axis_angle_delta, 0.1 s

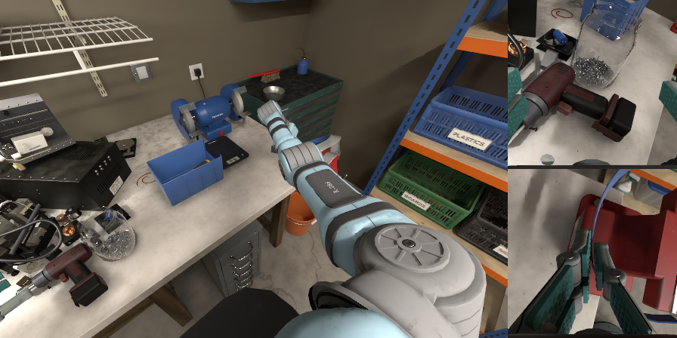R 477 -592 130, -9 -57 -81, -93 -24 27, 3. L 535 246 133, 43 -85 -29, -81 -51 30, 120. Camera 84 -53 629, 56 -46 -69, -64 -77 0

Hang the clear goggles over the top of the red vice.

right position: 0.1 0.1 -0.1; rotation: 0.62 -0.44 -0.65 0.1; gripper: 3.2
left position: 0.0 0.0 0.0
